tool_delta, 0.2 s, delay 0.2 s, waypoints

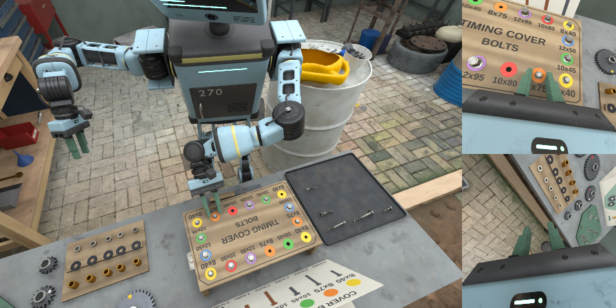R -514 572 494, 5 90 -42, -7 -42 -90, 33. L -73 703 342, 25 67 -69, -94 2 -33, 27. Base. Camera 838, -2 77 64, 100 2 0

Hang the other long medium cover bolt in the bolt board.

R500500500501500500500 L544456489499499499500 B500500500
